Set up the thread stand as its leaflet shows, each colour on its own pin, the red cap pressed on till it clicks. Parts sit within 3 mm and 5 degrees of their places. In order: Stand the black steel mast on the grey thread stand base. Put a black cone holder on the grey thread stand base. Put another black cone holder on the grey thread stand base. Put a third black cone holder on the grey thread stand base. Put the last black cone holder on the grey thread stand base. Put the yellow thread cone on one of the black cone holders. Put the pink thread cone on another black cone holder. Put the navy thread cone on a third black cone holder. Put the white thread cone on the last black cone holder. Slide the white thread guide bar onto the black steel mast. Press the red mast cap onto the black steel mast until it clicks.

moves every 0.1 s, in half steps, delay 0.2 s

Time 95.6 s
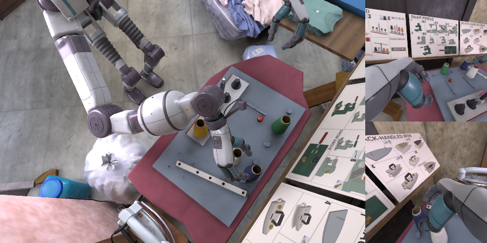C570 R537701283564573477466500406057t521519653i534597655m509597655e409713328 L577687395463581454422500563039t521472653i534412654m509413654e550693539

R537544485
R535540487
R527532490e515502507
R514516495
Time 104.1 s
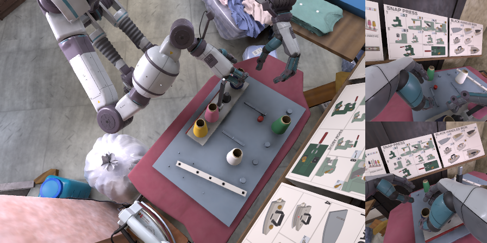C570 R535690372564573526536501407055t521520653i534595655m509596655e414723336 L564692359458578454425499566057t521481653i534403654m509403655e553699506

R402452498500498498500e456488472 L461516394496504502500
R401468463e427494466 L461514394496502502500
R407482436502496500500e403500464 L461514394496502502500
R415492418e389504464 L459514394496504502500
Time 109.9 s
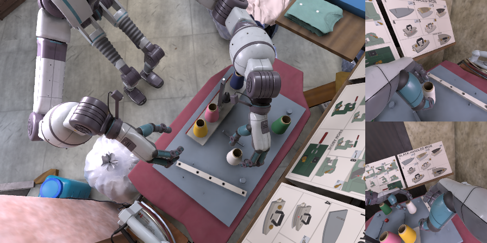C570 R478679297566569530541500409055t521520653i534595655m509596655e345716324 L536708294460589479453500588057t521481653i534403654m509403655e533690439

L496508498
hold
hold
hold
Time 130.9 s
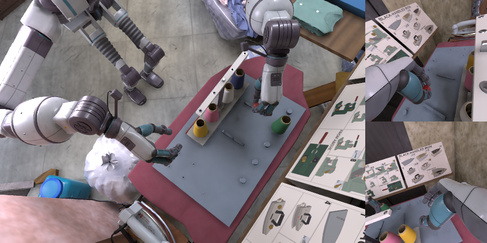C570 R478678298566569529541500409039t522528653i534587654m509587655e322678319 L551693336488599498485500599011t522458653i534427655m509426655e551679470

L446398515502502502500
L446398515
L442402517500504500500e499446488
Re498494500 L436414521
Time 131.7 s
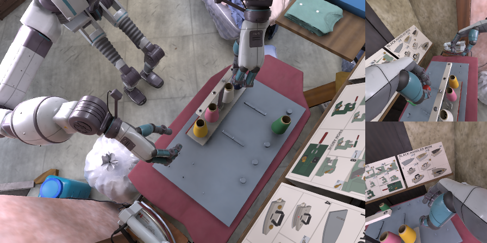C570 R478678298566569529541500409039t522528653i534587654m509587655e322678319 L527657344488599498487501599010t522457653i534427655m508426654e551662467

L490518503
L498512500
L500508500
hold
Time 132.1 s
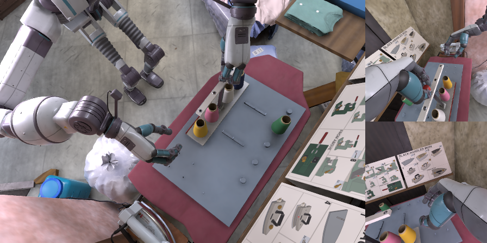C570 R478678298566569529541500409039t522528653i534587654m509587655e322678319 L522659345488599499487500599010t522457653i534427655m508426654e551664467

hold
hold
hold
L498506500496500500500
L498510500492500501500
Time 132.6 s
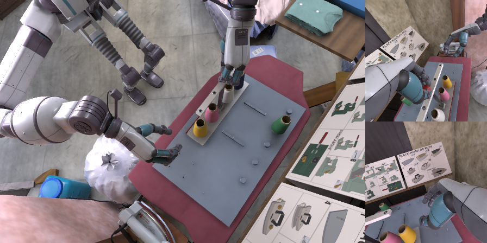C570 R478678298566569529541500409039t522528653i534587654m509587655e322678319 L522660345488599499488500599010t522457653i534427655m508426654e551665467

L500514502
L502512502496500502500
L500512500
L498510498
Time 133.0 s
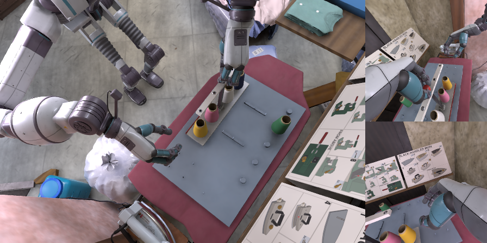C570 R478678298566569529541500409039t522528653i534587654m509587655e322678319 L522662345487599495488503599010t522457653i534427655m508426654e552668469

L498510498
L500512500
L500514500
L500514500
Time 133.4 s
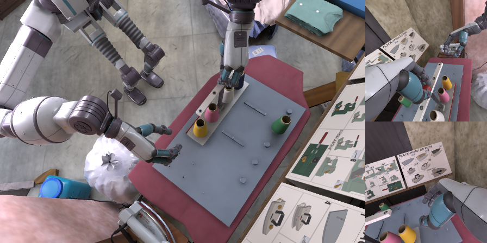C570 R478678298566569529541500409039t522528653i534587654m509587655e322678319 L522664345487599494488504599010t522457653i534427655m508426654e552669470

L500514500t502475490i497514494
L500518500
hold
hold
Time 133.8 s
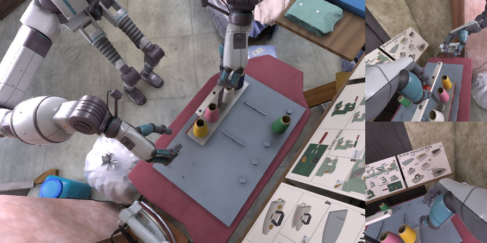C570 R478678298566569529541500409039t522528653i534587654m509587655e322678319 L522665345487599494488504599010t522457653i534427654m508426654e552671470

L502510498
L502506498
L502502498
L500496500
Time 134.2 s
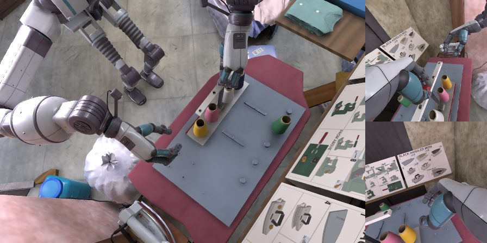C570 R478678298566569529541500409039t522528653i534587654m509587655e322678319 L522665345487599494488504599010t522457652i534427654m508426654e552670470

L500494500
L500492500
L500492500
hold
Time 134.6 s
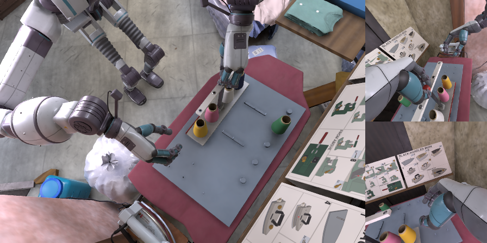C570 R478678298566569529541500409039t522528653i534587654m509587655e322678319 L522665345487599495488504599010t522457652i534427654m508426654e552670470

Lt501475491i497514495m500512495
hold
hold
Lt501478492i497512495m500511495
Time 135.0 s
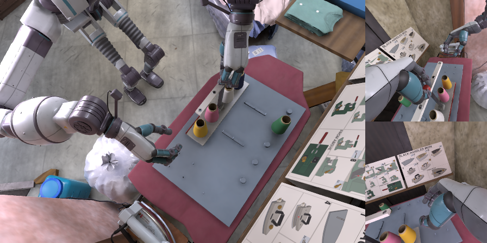C570 R478678298566569529541500409039t522528653i534587654m509587655e322678319 L522664345487599495488504599010t521457652i534427654m509426655e552670470

L500500500t501483494i498510496m500508496
L500504500e502496504
L500508500
Lt501481494m499509497
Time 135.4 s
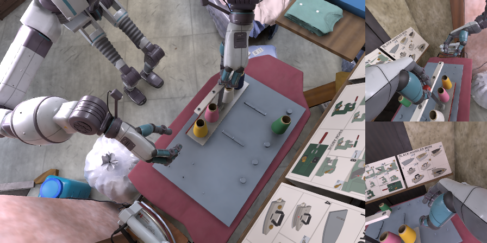C570 R478678298566569529541500409039t522528653i534587654m509587655e322678319 L522665345487599495488504599011t521458652i534427654m509426655e552670470

hold
Lt501482495
hold
L500502500t502485495i498508497m500507497
Lt501494498i499504499m500503499
Lt500500499i500499500m500499500
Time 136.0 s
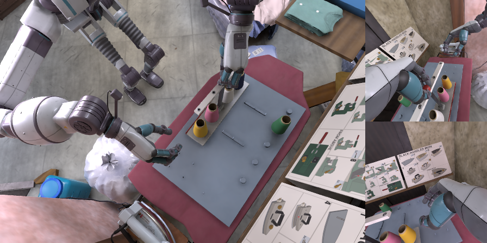C570 R478678298566569529541500409039t522528653i534587654m509587655e322678319 L522665345487599494488504599013t521459653i534427654m509425655e552669470

Lt500501500
Li500499500m500499500
Lt500501500i500499500m500499500
Lt500502500i500498500m500498500
Lt500506500i500493500m500493500
Lt500510500i500488500m500489499
Lt501512500i499488500m500488499
Lt501512500i499489500m500489499
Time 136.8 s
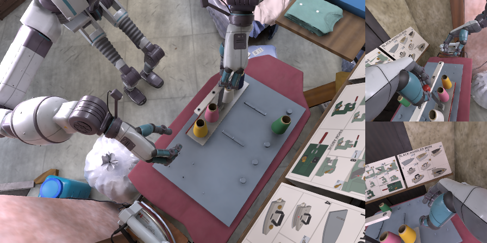C570 R478678298566569529541500409039t522528653i534587654m509587655e322678319 L522665345487599494488504599026t521465653i534419654m509418655e552670470

Li499492500m500493500
Li500495500
hold
hold
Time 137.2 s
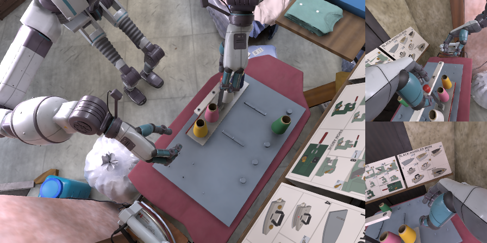C570 R478678298566569529541500409039t522528653i534587654m509587655e322678319 L522665345487599494488504599049t521476653i533407654m509407654e552670470

hold
L500498500
L500482500
L500462500500498500500
L501448512498492504500
L502448526495482510500
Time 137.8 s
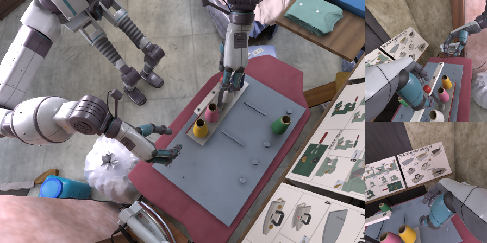C570 R478678298566570529541500409039t522528653i534587654m509587655e322678319 L522662345487599494487504599049t521477653i534407654m509407654e552668470

L504462543493474513500
L506480551490468517500
L506496553490466519500
L506500551490466519500e514520567
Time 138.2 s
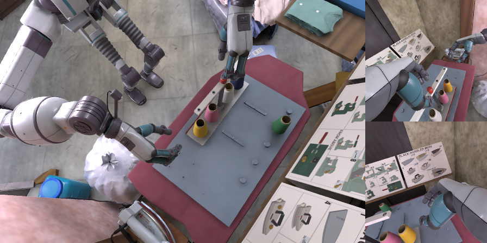C570 R478678298566569529541500409039t522528653i534587654m509587655e322678319 L522654352480597487471507595049t522477653i534407654m509407654e554667476

L504502551490466519500e512518567
L504502551490466519500
L504504551490466519500
L504502551490466519500
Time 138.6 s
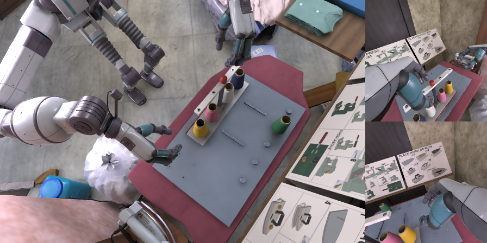C570 R478678298566569529541500409039t522528653i534587654m509587655e322678319 L523654362472592473448508585049t522477653i534407654m509407654e557671490

L504502551490466519500
L504502551490468519500
L502502550492468519500
L502502548492470517500
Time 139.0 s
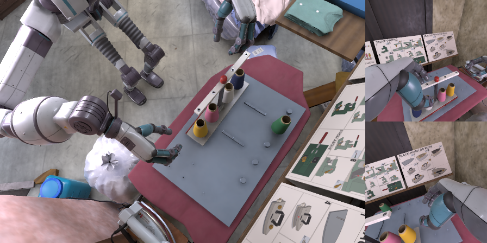C570 R478678298566569529541500409039t522528653i534587654m509587655e322678319 L524654371468586459428506569049t522477653i534407654m509407654e558675501

L501502538495476514500
L500504526495482510500e499500530
L501502516497488508500
L501500510500494504500
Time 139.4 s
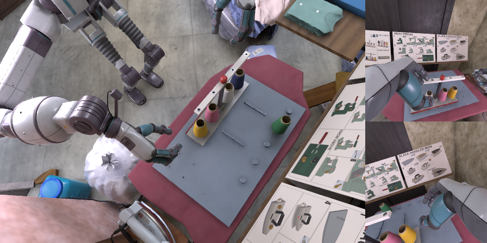C570 R478678298566569529541500409039t522528653i534587654m509587655e322678319 L524654379468580449416501555049t522477653i534407654m509407654e558677509

L501500506500498502500
L500500502
hold
hold
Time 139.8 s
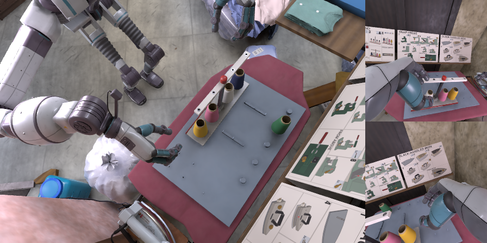C570 R478678298566569529541500409039t522528653i534587654m509587655e322678319 L524654380468579447415500552049t522477653i534407654m509407654e558677511

hold
hold
hold
hold
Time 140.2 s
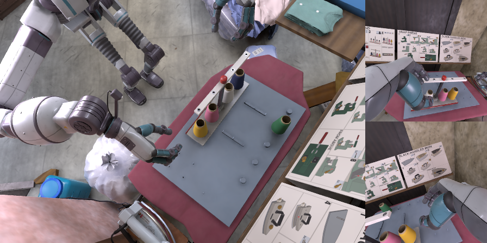C570 R478678298566569529541500409039t522528653i534587654m509587655e322678319 L524654380468579447415500552049t522477653i534407654m509407654e558677511

hold
hold
hold
hold
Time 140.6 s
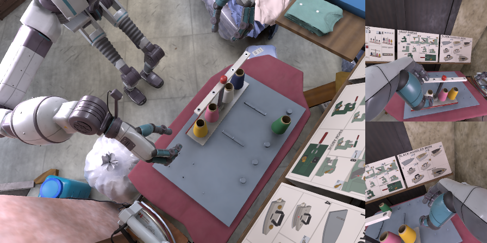C570 R478678298566569529541500409039t522528653i534587654m509587655e322678319 L524654380468579447415500552049t522477653i534407654m509407654e558677511

done
